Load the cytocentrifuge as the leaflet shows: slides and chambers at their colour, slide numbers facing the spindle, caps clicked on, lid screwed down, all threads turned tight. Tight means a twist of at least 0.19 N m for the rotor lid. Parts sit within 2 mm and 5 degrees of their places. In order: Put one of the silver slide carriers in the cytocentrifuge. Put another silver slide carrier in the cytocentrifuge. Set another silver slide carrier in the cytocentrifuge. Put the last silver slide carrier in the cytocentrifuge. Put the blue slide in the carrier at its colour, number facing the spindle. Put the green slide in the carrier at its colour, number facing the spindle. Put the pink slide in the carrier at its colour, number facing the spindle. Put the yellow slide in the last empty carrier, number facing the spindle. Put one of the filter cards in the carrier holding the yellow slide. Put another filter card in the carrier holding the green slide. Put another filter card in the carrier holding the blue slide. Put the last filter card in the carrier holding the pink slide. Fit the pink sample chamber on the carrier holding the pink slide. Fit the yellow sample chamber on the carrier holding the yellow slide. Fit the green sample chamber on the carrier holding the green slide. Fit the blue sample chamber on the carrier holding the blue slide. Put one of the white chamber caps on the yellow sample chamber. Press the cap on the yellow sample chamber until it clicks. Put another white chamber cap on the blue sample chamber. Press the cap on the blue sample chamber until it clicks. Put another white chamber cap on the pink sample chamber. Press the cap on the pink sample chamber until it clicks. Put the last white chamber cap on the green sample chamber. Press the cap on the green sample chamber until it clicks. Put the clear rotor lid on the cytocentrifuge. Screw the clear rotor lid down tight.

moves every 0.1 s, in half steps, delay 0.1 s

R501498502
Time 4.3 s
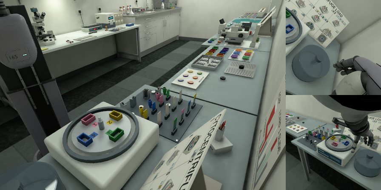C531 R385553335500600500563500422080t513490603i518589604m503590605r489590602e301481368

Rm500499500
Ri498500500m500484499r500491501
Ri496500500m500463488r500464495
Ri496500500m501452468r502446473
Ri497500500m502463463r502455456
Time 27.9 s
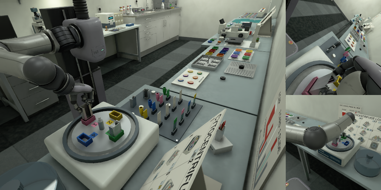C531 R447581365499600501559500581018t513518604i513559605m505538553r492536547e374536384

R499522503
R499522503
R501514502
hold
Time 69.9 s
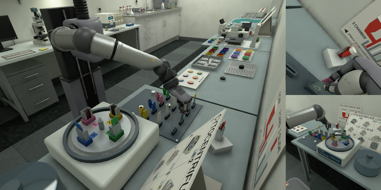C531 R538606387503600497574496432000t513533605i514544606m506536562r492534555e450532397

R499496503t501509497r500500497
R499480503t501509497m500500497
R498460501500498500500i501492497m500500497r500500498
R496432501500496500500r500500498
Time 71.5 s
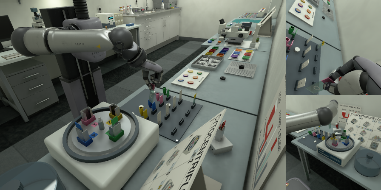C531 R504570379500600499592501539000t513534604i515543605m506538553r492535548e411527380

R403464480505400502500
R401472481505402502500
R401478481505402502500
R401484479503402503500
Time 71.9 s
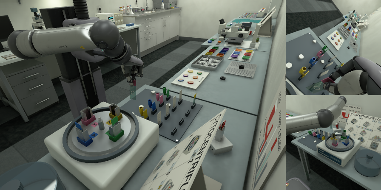C531 R487564375500600500555500583000t513534604i515543605m506538553r491536547e408529379

R403488480503404503500
R415492482504414505500
R427496486504426505500e501482504
R436500489503434503500e499454509
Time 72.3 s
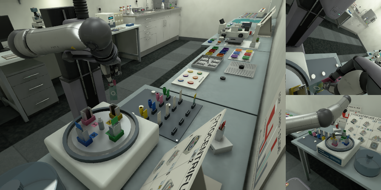C531 R470561371499600501502499600000t513534604i515543605m506538553r491536547e409528379

R438500489503436503500e497424520
R433500486504434500500e498410529
R428498484504432500500e497412533
R426498484504432500500e492426531
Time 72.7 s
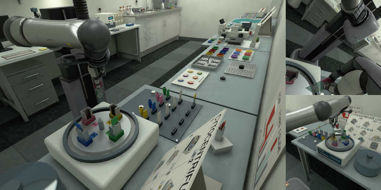C531 R460562369497600503462496593000t513534604i515543605m506538553r491536547e409518382

R431500485504436501500e487446524
R447508490503452501500e486470514
R466514495503468501500
R485512499501484502500
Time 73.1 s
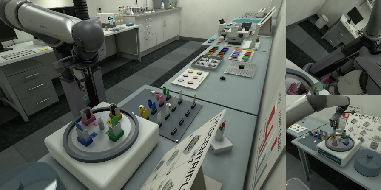C531 R448562366496600504431494572000t513534604i515543605m506538553r491536547e406507386

hold
hold
Rt503509497
hold
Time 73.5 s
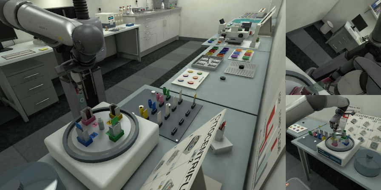C531 R446564366495600504426494567000t513534604i515543605m506538553r491536547e406507387

R499500503
R499504503503508501500
R500510504506514504500
R500516504506516504500
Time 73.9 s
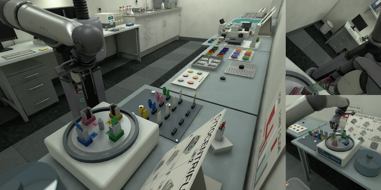C531 R446564366495600504427493568000t514534604i515543605m506538553r491536547e406507386

R500518504505512502500
R500518504503506501500
R501518504
R501528502
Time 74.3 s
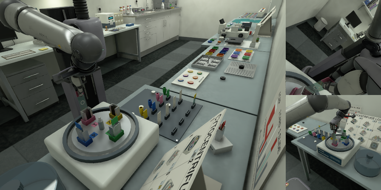C531 R445567366493599508432490573000t514534604i515543605m506538553r491536547e406509386

R501538502
R501546502
R501546502
R501540504
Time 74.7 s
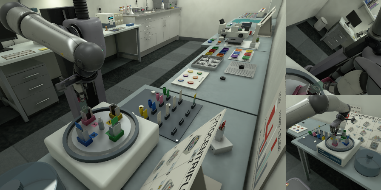C531 R446573366493599508433489573000t514534604i515543605m506538553r491536547e407511385

R501530504
R499518503
hold
hold
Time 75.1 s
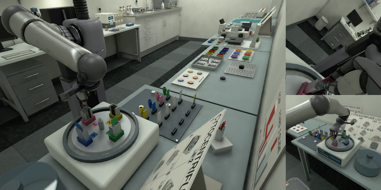C531 R446579366493599508433489573000t514534604i515543605m506538553r491536547e409513384

Rt502508497
Rt501504499i500496499
Rt500499500i500501500
R501500502500502500500t500498500i500501500
R501496502t500497500i500503500
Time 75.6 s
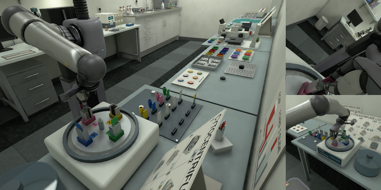C531 R445579366493599508433489573000t513533604i515544606m506538553r491536547e408513384

R501482502t501496500i500504500
R503466503t500491500i499510500m500499503r500499502
R519458512498514501500i498510500m500500505r500499504
R542460521496530501500t499495500m500500505r500499504
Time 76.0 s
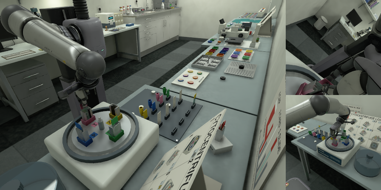C531 R446576366493599508433489574004t514527604i515550606m506538554r491536548e408513384

R570470534495552504500t499498500m500500505r500499505
R590480542495568504500m500499502r501499504
R592486543494572502500m500500502r501499504
R585488539494568502500m500500502
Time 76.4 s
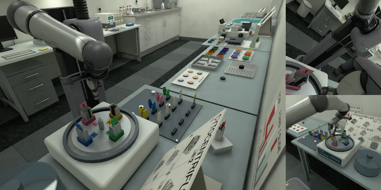C531 R458572372494600507460491591010t513523604i513556606m506537559r491534553e412511385

R569488532496556501500
R552490526496542501500
R531494516498524501500m499500501
hold
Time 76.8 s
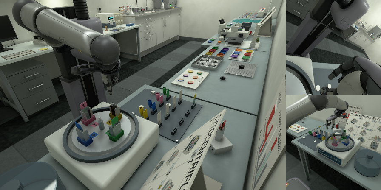C531 R469570377495600506490493599010t513523604i513556606m506537561r492534555e416509387

R504498505499504498500
Rm500499501
hold
hold
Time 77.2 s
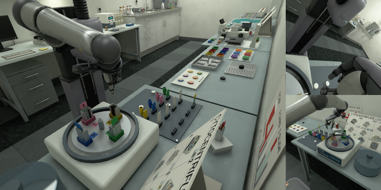C531 R471570377495600506494494600010t513523604i513556606m505537562r492534555e416509387

hold
Re489520487
Re482536479
Re478546474
Re478550476
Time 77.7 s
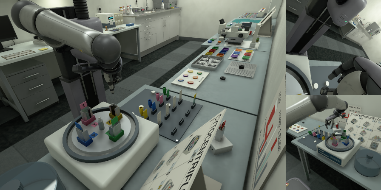C531 R471570377495600506493494600010t513523604i513556606m505536562r492534555e414511385

Re481552477
Re484552480
Re487550483
Re491548486
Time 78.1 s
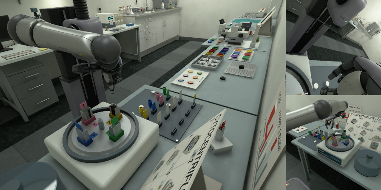C531 R471570377495600506493494600010t513523604i513556606m505536562r492534555e411520382

Re493550488
Re498546490
Re499546492
Re502546493
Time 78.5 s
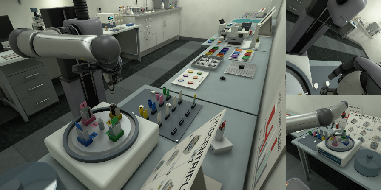C531 R471570377495600506493494600010t513523604i513556606m505536562r492534555e410528379

Re504542494
hold
hold
hold
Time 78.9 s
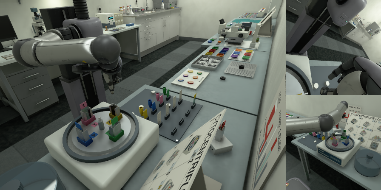C531 R471570377495600506494494600010t513523604i513556606m505536562r492534555e410535379

hold
R514498508500510500500
R531496514498522501500
R551494524496540501500e511502500
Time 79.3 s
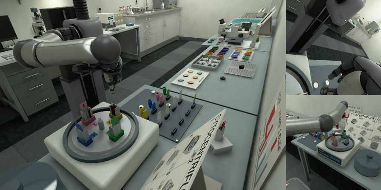C531 R472570378496600506497494600010t513523604i513556606m505536562r492534555e410536379

R567492533496552501500e509504501
R588494542494568502500
R603496549494582502500
R615500553494590500500
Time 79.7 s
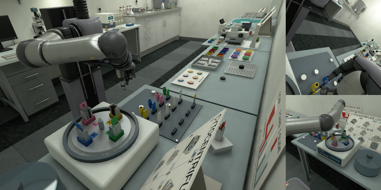C531 R484569383496600505529497596010t513523604i513556606m505536562r492534555e412536379

R618504555496594500500
R620512554495594498500
R621518556495594498500e540482511
R621524556495594498500e555482516
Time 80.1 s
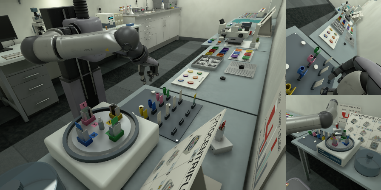C531 R502570391497600503571500571010t513523604i513556606m505536562r492534555e416533380

R621528556495594498500
R621534556497594497500
R619540557496594495500e604464551
R619544557496594495500e617474568
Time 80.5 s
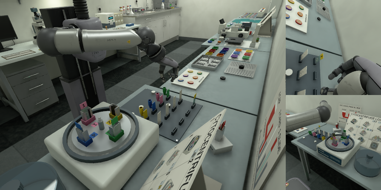C531 R526576401498600502599501515010t513523604i513556606m505536562r492534555e428529384

R620546554495594493500
R619546552494592496500
R612546550494588496500
R592556543496574495500
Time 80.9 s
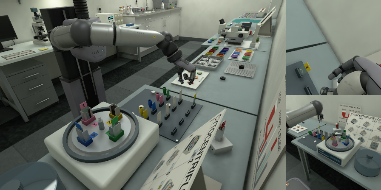C531 R546584410500600501592500461010t513523604i513556606m505536562r492534555e449526398

R567564533496556495500
R539564518497534497500
R518554508e525546540
R505534502497506499500
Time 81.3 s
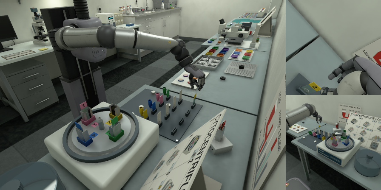C531 R557594415502600500576498435010t513523604i513556606m505536562r492534555e465534416

hold
hold
R499500503
hold
R499500503t500504500i500495500
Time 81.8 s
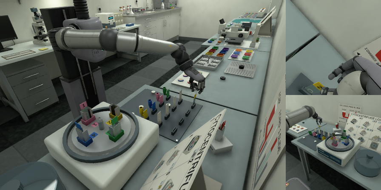C531 R558599415503600499574497433010t513523604i513556606m505536562r492534555e466537418

R499506503i500494500
R499516503t500504500i500494500
R499524503t500504500i501494500
R498526501497500499500t500504500i501494500
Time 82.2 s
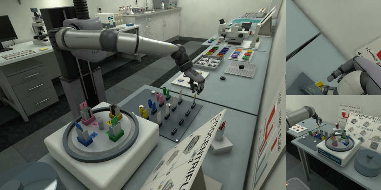C531 R558600415503600499574497433003t513527604i513550606m505536562r492534555e466538419

R498526501t500504500i501494499
R498524501t500504500i501494499
R499516503t500504500
Rt500504500i500498500
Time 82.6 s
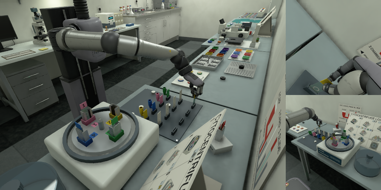C531 R558605415503600498574496433000t513531604i514544605m505536562r492534555e467540420

R498502501t500502499i500498499
Rt501505498i501494498m500500499r500500499
Rt501507497i501491496m500500497r500500497
Ri501492497
Rt501507498m500500497
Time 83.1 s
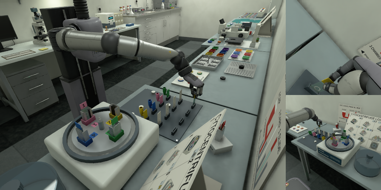C531 R558606415503600498574496433000t513533604i514542605m505537560r492534553e467541420

R498496501m500500497r500500498
R498482501r500500498
R498464501
R493440498500498500500m500500497r500500498
R482428492500492500500e477456460
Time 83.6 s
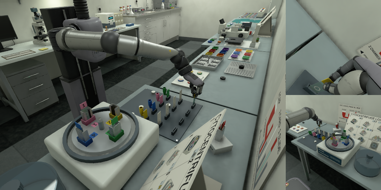C531 R558604415503600497574496433000t513533604i514542605m505537557r492534551e467539419

R451428476501476502500r500500498
R419438459503458501500m500501498r500501498
R391446446503444501500
R375450439502436499500
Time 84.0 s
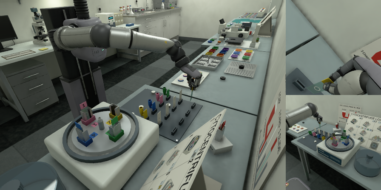C531 R551592412503600498582497443000t513533604i514542605m505537554r492534549e459530407

R371450439502434499500e349474389
R371450439503432501500m500500499r499501499e345492408
R371450439503432501500e347510426
R372450436502432499500e350518444
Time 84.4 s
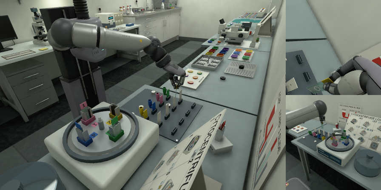C531 R530584401503600500597497477000t513533604i514542605m505538553r492535548e434524388

R372450436502432499500e360528460
R372450436502432499500e373532474
R372450436502432499500e388532486
R373452438501432497500e406528494
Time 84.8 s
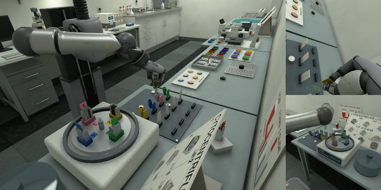C531 R508575389503600502598497517000t513533604i514542605m505538553r491536547e410528380

R375452437501432497500
R377452439501434497500
R390456444501440497500
R407464455502450499500
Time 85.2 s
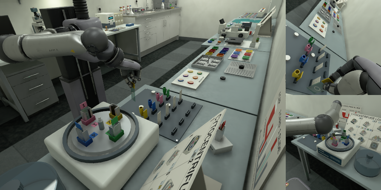C531 R486567378504600503584495554000t513533604i514542605m505538553r491536547e395531379

R435482468502464499500
R458496479502476499500
R479504489
hold
